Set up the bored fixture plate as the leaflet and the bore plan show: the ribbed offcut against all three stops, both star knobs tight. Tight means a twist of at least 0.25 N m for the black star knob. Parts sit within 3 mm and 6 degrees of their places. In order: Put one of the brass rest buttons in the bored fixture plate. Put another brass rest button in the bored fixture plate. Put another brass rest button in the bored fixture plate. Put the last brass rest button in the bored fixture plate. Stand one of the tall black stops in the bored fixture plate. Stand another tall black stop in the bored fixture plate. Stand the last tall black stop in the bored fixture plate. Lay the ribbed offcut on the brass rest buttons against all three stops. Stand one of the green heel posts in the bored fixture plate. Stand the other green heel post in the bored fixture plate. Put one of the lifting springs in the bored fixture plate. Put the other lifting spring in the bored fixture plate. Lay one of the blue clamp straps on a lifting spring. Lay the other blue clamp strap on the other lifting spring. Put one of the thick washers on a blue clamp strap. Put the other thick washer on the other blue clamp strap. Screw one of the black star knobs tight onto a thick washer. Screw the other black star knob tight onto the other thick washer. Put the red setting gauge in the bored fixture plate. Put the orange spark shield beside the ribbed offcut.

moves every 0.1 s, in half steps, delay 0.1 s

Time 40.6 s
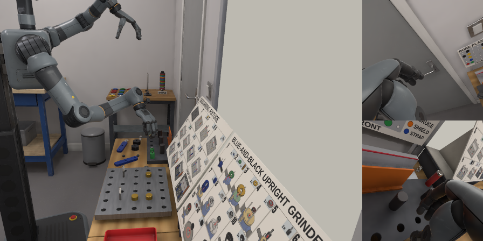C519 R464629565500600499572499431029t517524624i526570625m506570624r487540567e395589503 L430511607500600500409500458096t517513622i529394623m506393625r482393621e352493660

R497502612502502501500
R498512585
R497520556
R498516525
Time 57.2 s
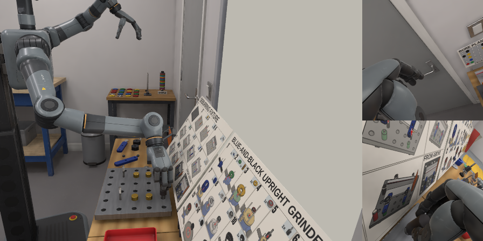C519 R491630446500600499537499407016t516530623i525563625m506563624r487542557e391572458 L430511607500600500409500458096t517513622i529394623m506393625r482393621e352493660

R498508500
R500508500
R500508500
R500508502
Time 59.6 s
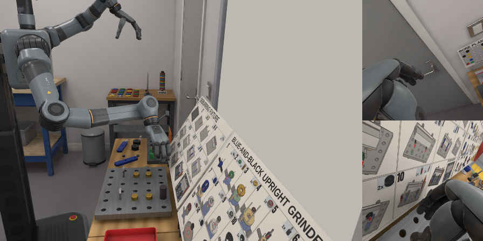C519 R485623487500600499550499413032t516523623i526571625m506571625r487540566e391577464 L430511607500600500409500458096t517513622i529394623m506393625r482393621e352493660

R485500623502488500500e521518552
R485500623502488500500e522516556
R485502623502488501500e525514562
R485502623500488502500e526512566
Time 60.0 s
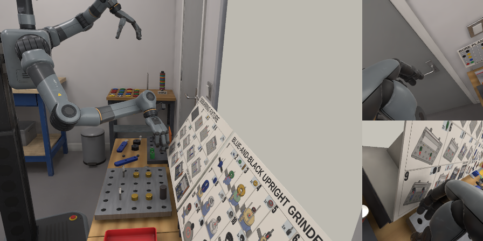C519 R482623513500600500557499418032t516523623i526571625m506571625r487540567e396581475 L430511607500600500409500458096t517513622i529394623m506393625r482393621e352493660

R487502625500488500500e525508570
R489502624502488500500e524504574
R491502622502488501500e523500579
R492502619502490501500e522496581
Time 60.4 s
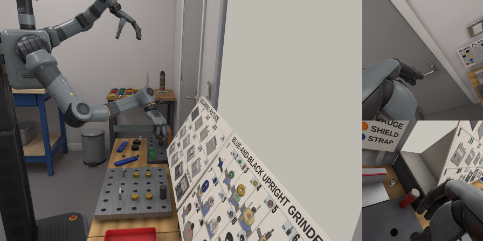C519 R480623540500600500565500424032t516523623i526571625m506571625r487540567e402583490 L430511607500600500409500458096t517513622i529394623m506393625r482393621e352493660

R496504608502490500500e519492576
R498508591500490500500e514490565
R499516562500494500500
R499522537502496500500
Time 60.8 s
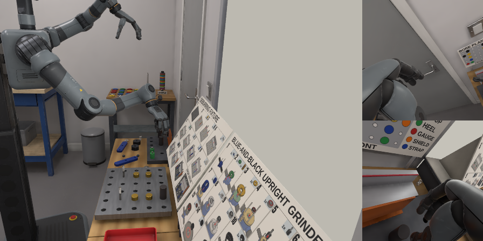C519 R479624562499600499570500428032t516523623i526571625m506571625r487540567e406581506 L430511607500600500409500458096t517513622i529394623m506393625r482393621e352493660

R500516516
hold
hold
hold
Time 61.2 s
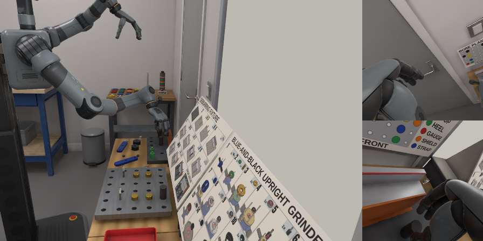C519 R479627566499600500571500429032t516523623i526571625m506571625r487540567e406581510 L430510607500600500409500458096t517513622i529394623m506393625r482393621e352493660

R500516498
R499532496
R499538496
R500532498500500498500
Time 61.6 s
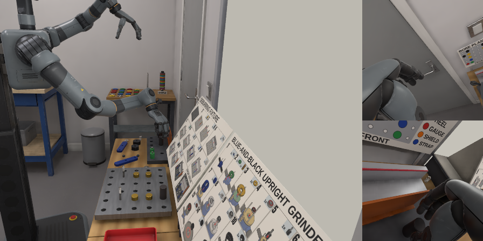C519 R479632565500600500571500429032t516523623i526571625m506571625r487540567e405582510 L430511607500600500409500458096t517513622i529394623m506393625r482393621e352493660

R500518498
R498506500
hold
hold
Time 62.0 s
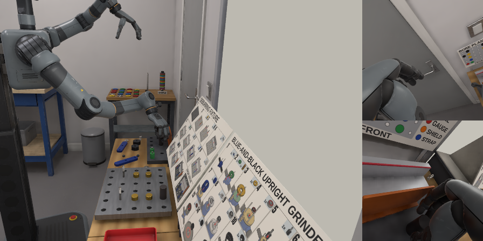C519 R479635565500600500571500429032t516523623i526571625m506571625r487540567e405582511 L430511607500600500409500458096t517513622i529394623m506393625r482393621e352493660

Rt501502500i500496500m500497500
Rt501508500i499491500m500491500
Rt500504500i500499500m500497500
Rt500506499i500497499m500497499r500500499
Rt501511497i500494498m500496498r500500497
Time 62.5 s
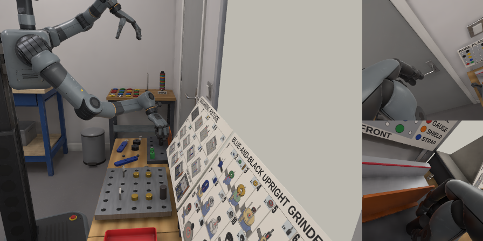C519 R479635565500600500571500429022t517528623i525566625m506566625r487540567e405582511 L430511607500600500409500458096t517513622i529394623m506393625r482393621e352493660

Rt502518495i499489497m500491497
Ri499491498r500500497
Rr500500497
R500496500r500500497
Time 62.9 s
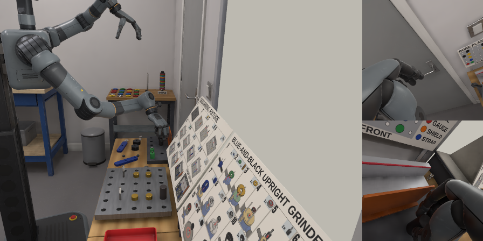C519 R479635565500600500571500429017t517531623i525564624m506564624r487540563e405582511 L430511607500600500409500458096t517513622i529394623m506393625r482393621e352493660

R500482500r500500497
R500468500r500500497
R500458498
R500458492500502500500t501515495r500501497
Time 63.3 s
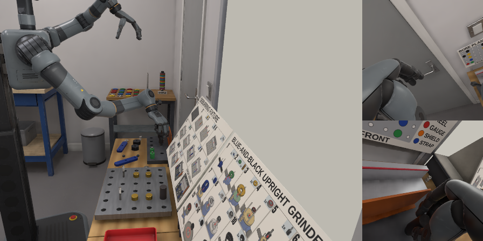C519 R479631565500600500571500429017t517531623i525564625m506564624r487541559e405582510 L430511607500600500409500458096t517513622i529394623m506393625r482393621e352493660

R502466467500506500500
R505478435500510500500e498502451
R505490402498512500500m500492497r500501499e492506432
R506494381498516500500e483508422
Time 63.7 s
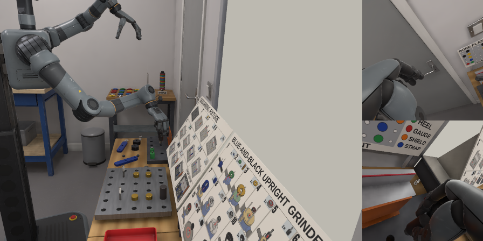C519 R479625555501600500567500426017t517531623i525564625m506564624r487541557e405582504 L430511607500600499409500458096t517513622i529394623m506393625r482393621e352493660

R505496371498518499500e478506421
R507494369498518499500e477500421
R509494368498518499500e477496425
R511494370498518499500e479492431
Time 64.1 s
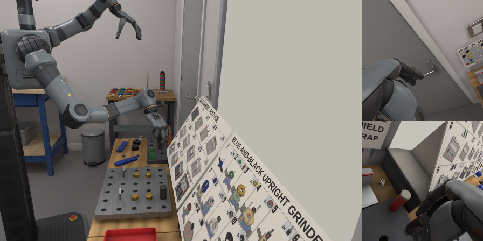C519 R481624527501600499557499418016t517531623i525564625m506564624r486542557e400583487 L430510607500600500409500458096t517513622i529394623m506393625r482393621e352493660

R515494369498518500500e479488439
R515494371498520500500e482486445
R515494377498518499500e486484450
R514496389498516499500e488484458
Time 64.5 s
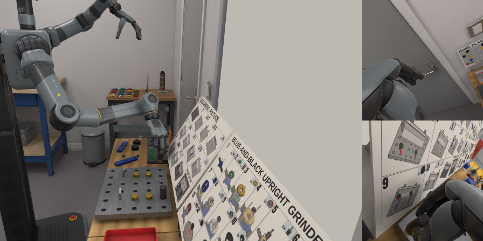C519 R484624499501600498544498410016t517531623i525564625m506564624r486542557e396581474 L430511607500600500409500458096t517513622i529394623m506393625r482393621e352493660

R512506415498512499500
R507518447
R502514475500502500500
R501504494500502500500
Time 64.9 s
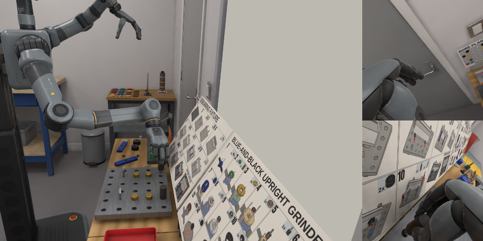C519 R486626483501600497538497408016t517531623i525564625m506564624r486542557e393579467 L430511607500600500409500458096t517513622i529394623m506393625r482393621e352493660

hold
hold
R499498502
R497500503498500499500
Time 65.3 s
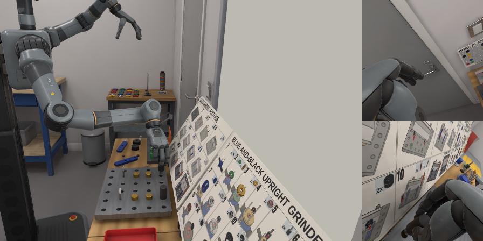C519 R486626483501600497537497407016t517531623i525564625m506564624r486542557e393579467 L430511607500600500409500458096t517513622i529394623m506393625r482393621e352493660

R497504505
R497508505
R499508504
R500508500
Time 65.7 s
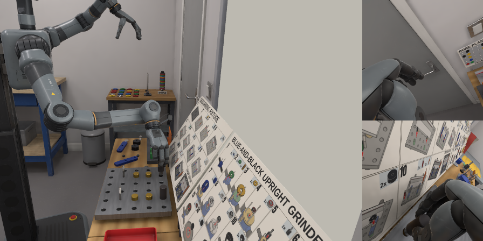C519 R486628484502600496537496407016t517531623i525564625m506564624r486542557e393579468 L430511607500600500409500458096t517513622i529394623m506393625r482393621e352493660

R500508500
R498508500
R498508500
R498510500
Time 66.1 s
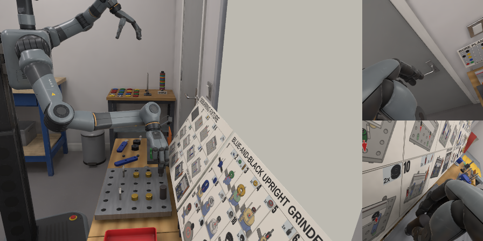C519 R486630484502600496537496407016t517531623i525564625m506564624r486542557e393580468 L430511607500600500409500458096t517513622i529394623m506393625r482393621e352493660

R500508500
R500508500
R498508500
R498508500
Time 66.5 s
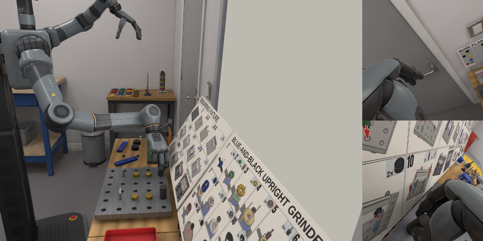C519 R486632483502600496537496407016t517531623i525564625m506564624r486542557e393580469 L430511607500600500409500458096t517513622i529394623m506393625r482393621e352493660

R498508500
R500504502
hold
hold
